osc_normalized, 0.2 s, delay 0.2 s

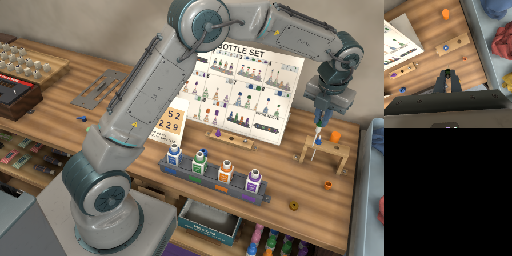R 514 -400 228, 11 -4 -99, -32 -95 0, 11. Base. Camera -251 -364 832, 66 31 -68, 42 -91 0

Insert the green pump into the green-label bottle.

[-0.174, 0.285, -0.001, 0.000, 0.000, 0.000, 0.86, 0.000, 0.000, 0.000]
